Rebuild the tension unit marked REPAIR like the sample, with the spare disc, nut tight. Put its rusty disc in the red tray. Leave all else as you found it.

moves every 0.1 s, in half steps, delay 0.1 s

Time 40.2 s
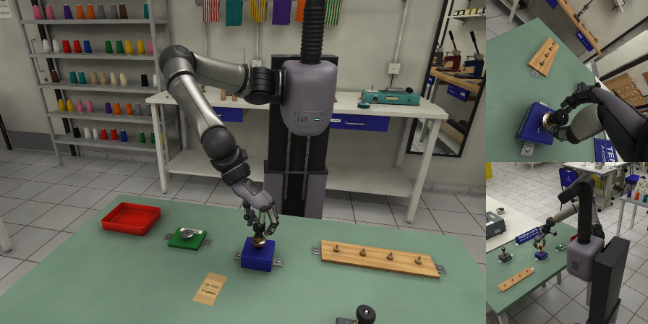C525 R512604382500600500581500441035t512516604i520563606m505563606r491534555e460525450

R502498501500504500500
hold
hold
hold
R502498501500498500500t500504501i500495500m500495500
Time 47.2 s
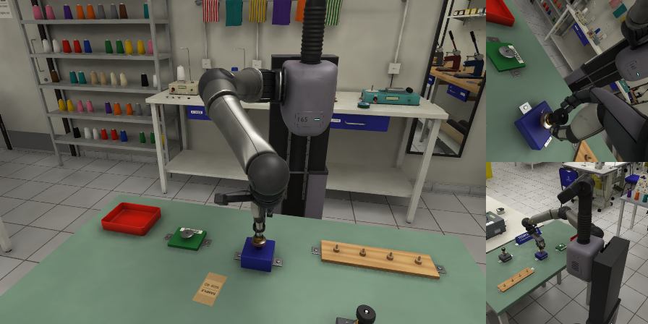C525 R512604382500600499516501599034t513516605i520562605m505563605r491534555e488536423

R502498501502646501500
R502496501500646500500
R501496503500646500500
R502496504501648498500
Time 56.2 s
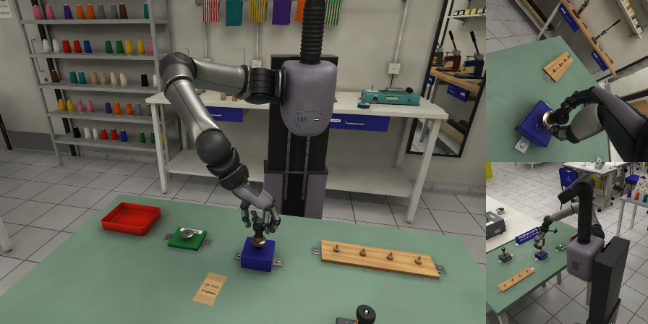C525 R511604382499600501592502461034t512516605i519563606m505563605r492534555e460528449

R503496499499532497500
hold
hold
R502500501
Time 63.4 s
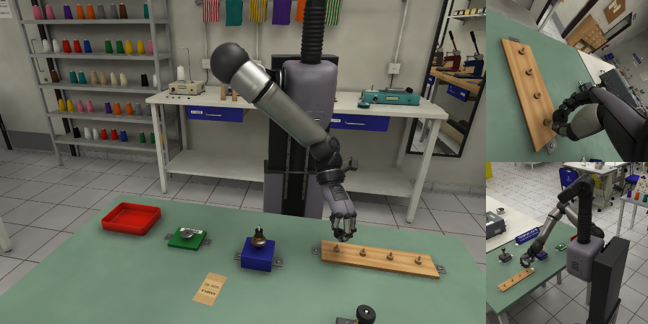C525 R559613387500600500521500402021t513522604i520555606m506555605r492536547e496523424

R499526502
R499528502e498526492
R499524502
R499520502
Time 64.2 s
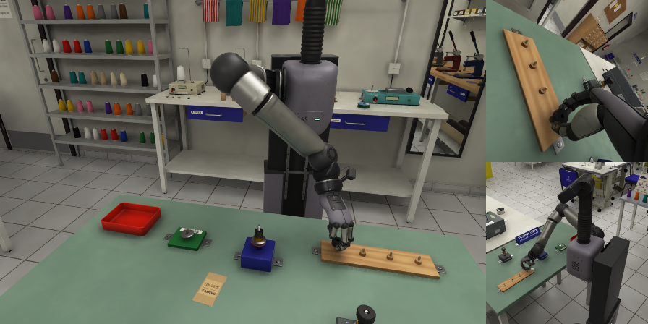C525 R559619387500600500521500402021t513522604i520555606m506555605r492536547e496528422

R502510501
R502506501
hold
hold
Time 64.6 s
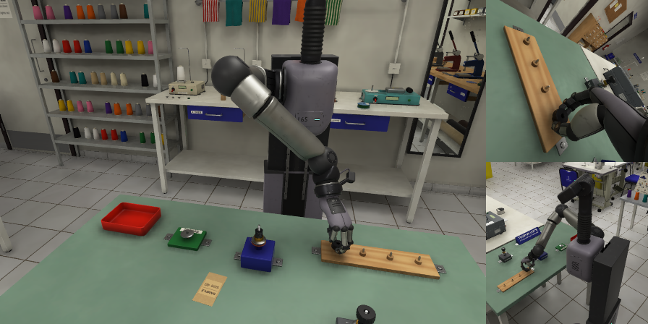C525 R559621387500600500521500402021t513522604i520555606m506555605r492536547e496530422

hold
Rt501506499i499496499
R502496501t500502500i500499500m500499500
R502490501t500499500i500501500m500501500
R502484501t500498500i500502500m500502500
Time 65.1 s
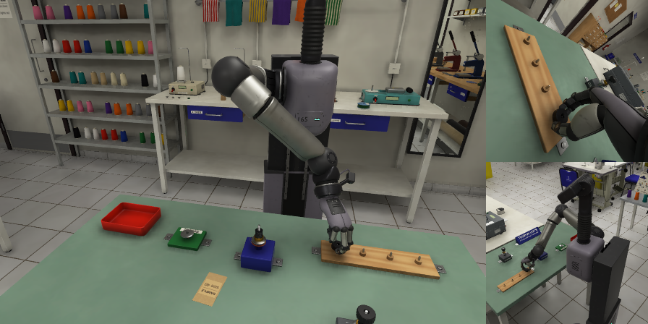C525 R559622387500600500521500402021t513521605i520556606m506555605r492536547e496530422

R501474503t500497500i500503500m500504500
R500464500t500496500i500504500m500505500
R500460500t500496500i500506500m500506500r500499504
R502462501
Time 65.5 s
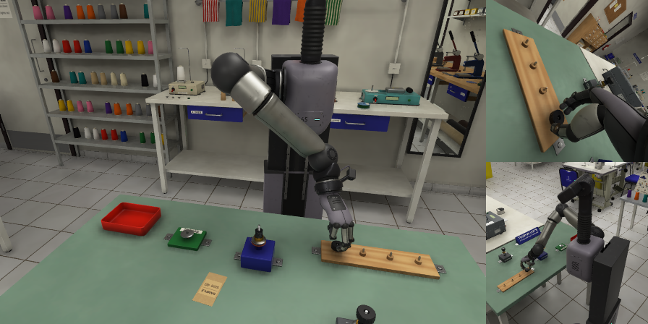C525 R559618387500600500521500402028t513518605i520559606m506559605r492536547e496527422

R501472503r500499505
R502480501r500499504
Rr500499504
R502494501
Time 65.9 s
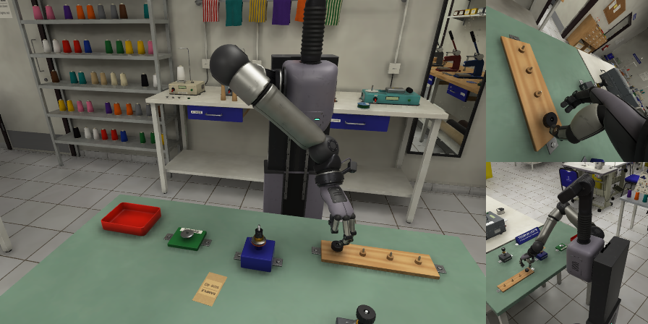C525 R559614387500600500521500402035t513516605i520563606m506563605r492534553e495524424

hold
hold
hold
Rt499497500i499504500m499497498
Rt499489501i497512501m498485489
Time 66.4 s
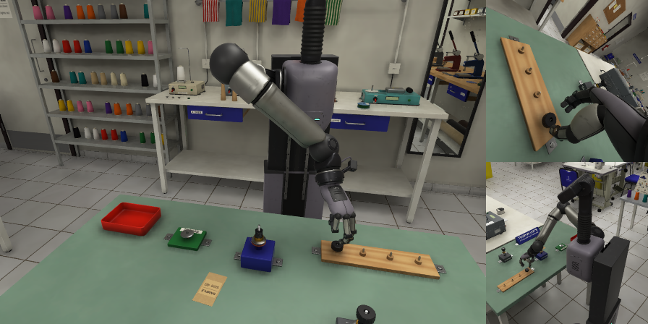C525 R559613387500600500521500402035t513516605i520564606m506563605r492534555e495523424

Rt500481500i496520500m499475473
Rt500478499i495521498m500479465
Rt500484498i495513497m501489470
Rt500491498m501498487
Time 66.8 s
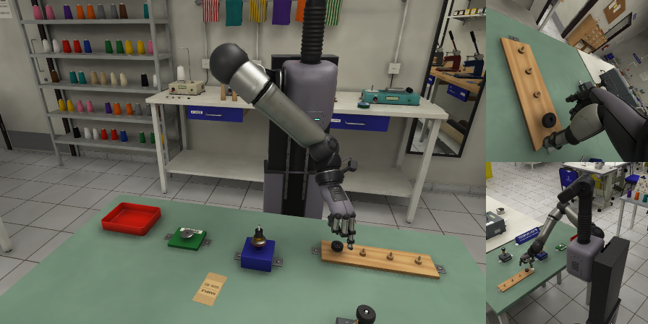C525 R559613387500600500521500402054t513495605i515586605m505537574r492534555e495523424

Rm500499494
Rm500500497
R502496501t500508501i500496501
R499490502498504499500t500517501i500488501
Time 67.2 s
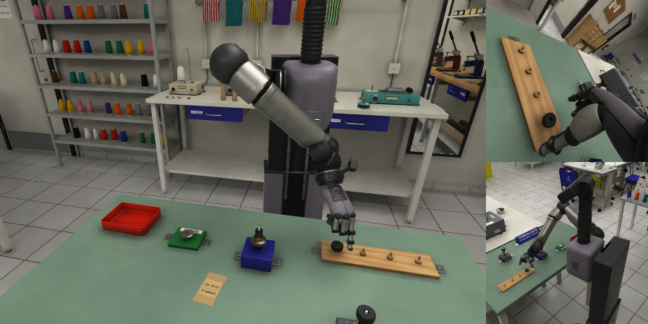C525 R559613387500600500521500402060t513490603i513588604m505536563r492534555e495523424

R495480501498508499500
R481468501496520495500t500512500i500488500
R470462499492532493500t500513500i500488500e470490515
R461462500490544490500t500509500i500487500
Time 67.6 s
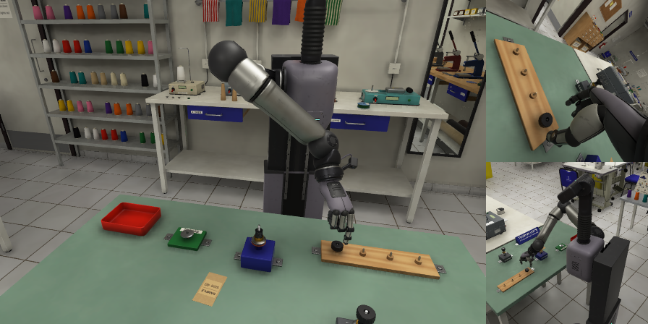C525 R557610387501600499515499401035t513508604i513574605m505537563r492534555e494522425

R456466500488548489500i500488500
R454472499488550489500t500502500i500495500
R454476499488550489500t500502500i500496500
R454480499488552489500t500503500
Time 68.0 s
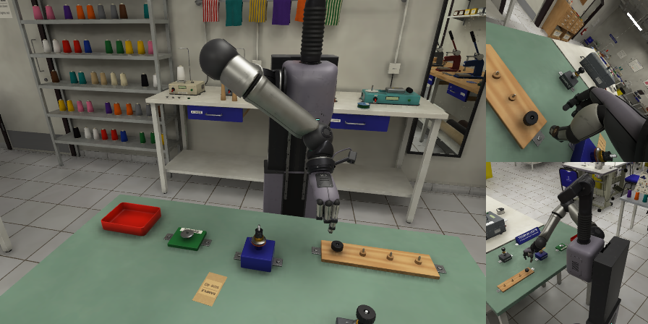C525 R551605386506599492490493401021t513515604i513562605m505537563r492534555e489521427

R454480499488552489500t500499500i500499500
R454482499488552489500t500504499i500495499m500500499
R454484499490552490500t500502500i500499500m500500499
R454486499490552490500t500504500i500497500
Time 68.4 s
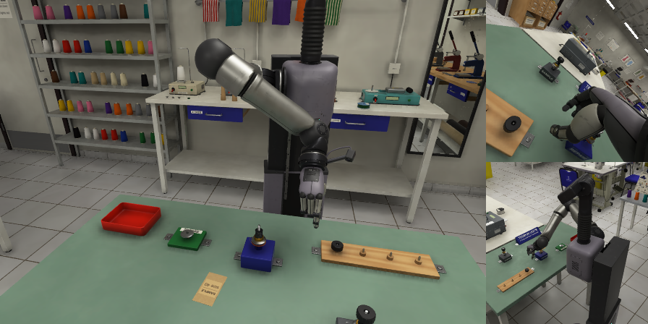C525 R543602386509598484463488408017t513518604i513558605m505537562r492534555e487521429

R454488499488552489500t500501500i500501500m500500501
R454488499488552489500m500500501e485512503
R454488499488550489500
R456490500488550489500
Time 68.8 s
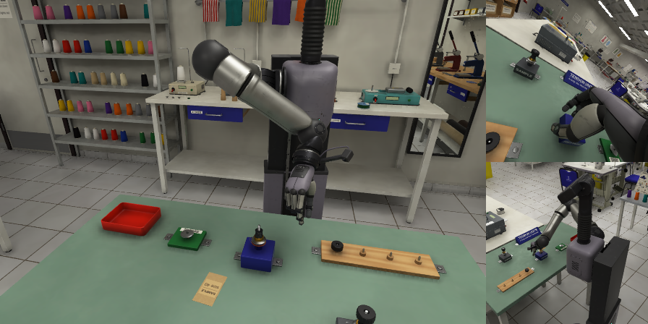C525 R536600385510596475438486422016t513519604i513559605m505536562r492534555e485522429

R456490500488550489500
R456492500488552489500
R455492497488552489500
R456494500490552490500
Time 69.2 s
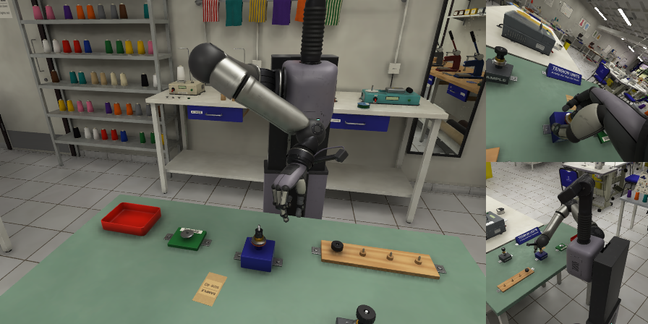C525 R529599384508594467419487442016t513519604i513559605m505536563r492534555e482523430

R457494498490552490500
R456496500490552490500
R457496498487552490500
R457498498487552490500
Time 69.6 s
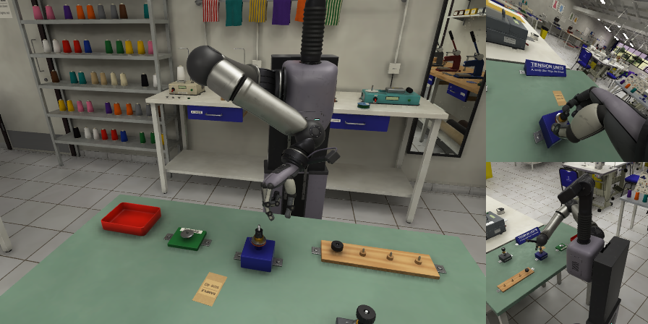C525 R522598384504592460406490467016t513519604i513559605m505536563r492534555e481525430

R457502498488550489500
R457510498488550489500e486522501
R460518498490546490500e487526499
R472530500492534493500e494530494
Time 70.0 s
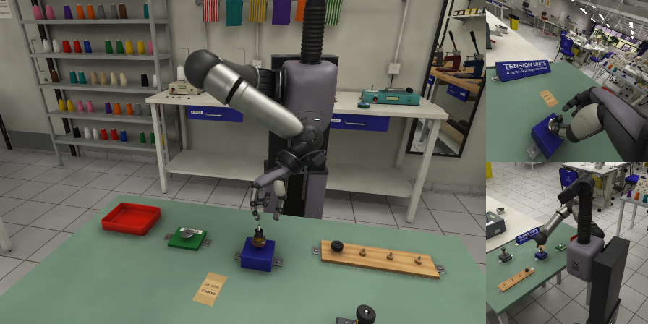C525 R515599383498589454400495494016t513519604i513559605m505536563r492534555e480527430

R484540500
R495542501
R502540501
R502530501
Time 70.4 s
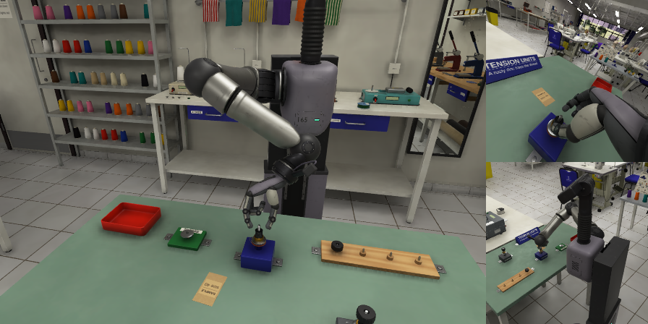C525 R512605383494588452400497506016t513519604i513559605m505536563r492534555e479531429

R502520501
R502510501
hold
hold
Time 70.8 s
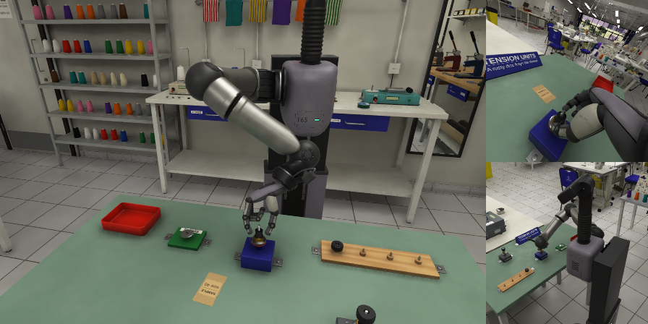C525 R512608383494588452400497506016t513519604i513559605m505536563r492534555e480533428

hold
Rt500503500i500498500
Rt500504500i500497500
hold
Rt500503500i500497500
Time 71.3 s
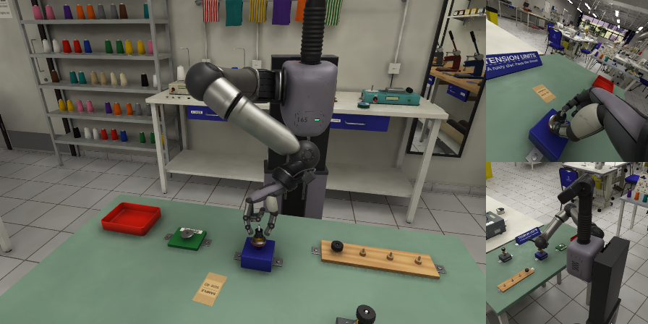C525 R512608383494588452400497506012t513522604i513557605m505536563r492534555e480534428

Rt500503500i500497500
Ri500497500
Rt500503500i500497500
Rt500503500i500497500
Ri500496500
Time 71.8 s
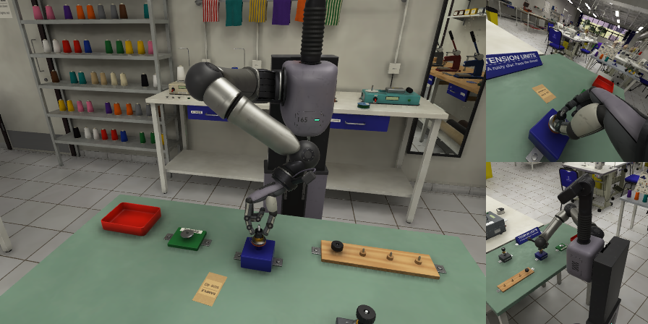C525 R512608383494588452400497506007t513525604i513554605m505536563r492534555e480534428

Rt499500500i499500500
Rt500504499i500496499m500500499r500500499
Rt500508498i501493498m500500497r500500497
hold
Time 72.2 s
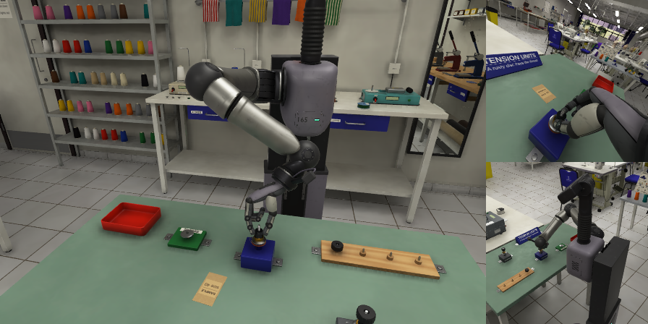C525 R512608383494588452400497506006t513526604i513553605m505536562r492534555e480534428

R502496501t500508498i501492498m500500497
R502492501m500500497r500500498
R502488501t501508498r500500498
R503486502m500500497r500500498
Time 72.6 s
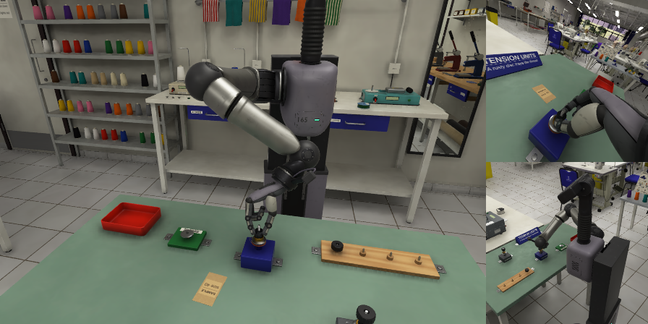C525 R512608383494588453400497506004t513527604i513552605m505537559r492534552e480533428

hold
R502492501m500500497r500500498
hold
hold
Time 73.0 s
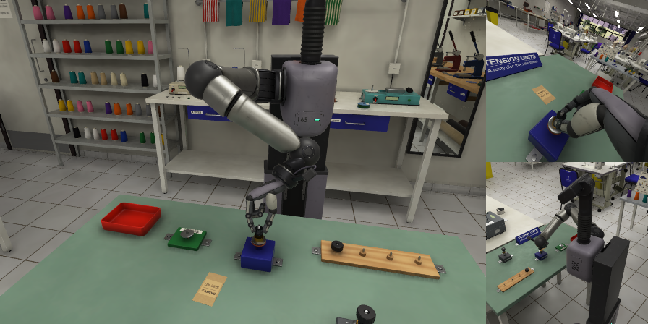C525 R512606383494588453400497506004t513527604i513552605m505537556r492534550e480533428

Rm500501498r500501498
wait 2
R502494501
R502490501t500508498r500501500
R503480502
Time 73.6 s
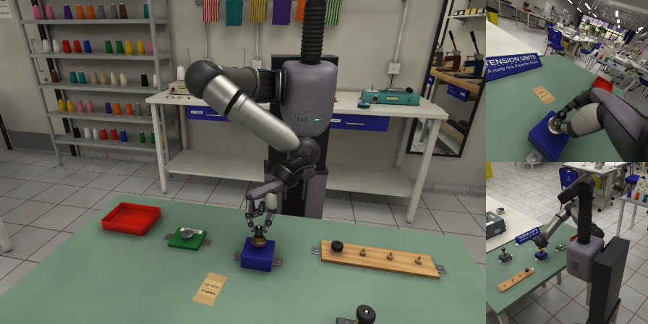C525 R512606383494588452400497506005t513527604i513552605m505538553r492535547e480532428

R503470502
R503460502
R506456501
R522456501500494500500
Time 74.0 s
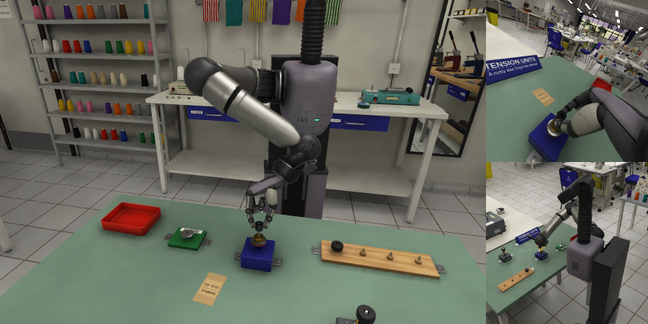C525 R512603383494588452400497506005t513527604i513552605m505538553r492536547e479530429

R547462502500488500500
R581472503500478500500
R609486503500472500500
R630500503500466500500e576504461
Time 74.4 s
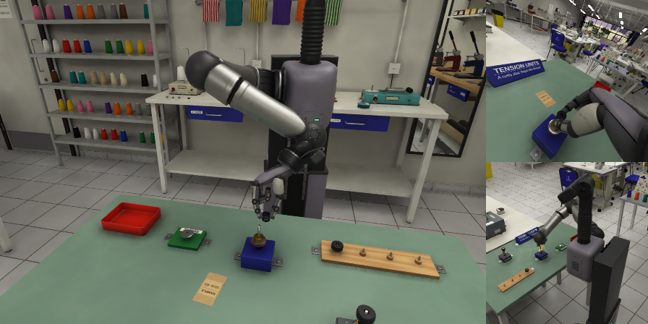C525 R517597383497588452400497501005t513527604i513552605m505538553r492536547e481527429

R639512504500464500500e587514458
R640522505500462500500
R640528505500462500500
R639536504500462500500
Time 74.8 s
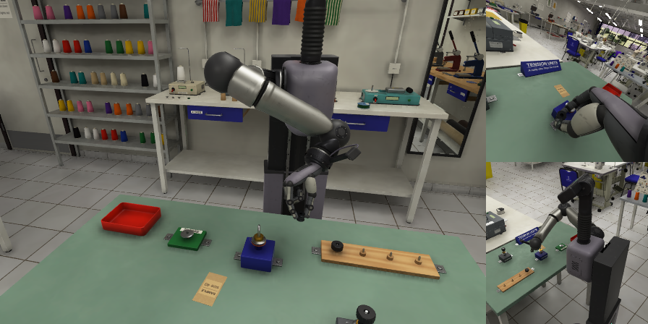C525 R537598383505588453402497483005t513527604i513552605m505538553r492536547e494528423

R638542505500464500500
R631552504500464500500
R623562504498468499500
R599568504498472499500
